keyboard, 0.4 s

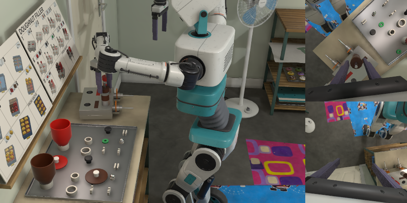R 44 830 2086, 0 100 0, -37 0 -93, 128. L -229 974 1727, 0 100 0, -61 0 -79, 56. Base. Camera 1128, 0 52 85, 100 -1 0

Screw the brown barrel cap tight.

L> r1 q45
